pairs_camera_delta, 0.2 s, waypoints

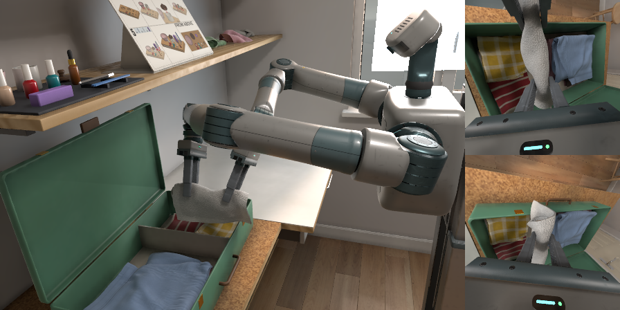R -10 133 1115, -37 93 3, -33 -10 -94, 32. L -137 124 1162, -5 100 -8, -33 -10 -94, 33. Base. Camera 738, -7 -92 -38

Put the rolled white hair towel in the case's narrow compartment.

R: position x=+0 y=+0 z=+0 grip=-1 | L: position x=+0 y=+0 z=+0 grip=-1 | base forward=+1 left=+8 turn_left=+0.2
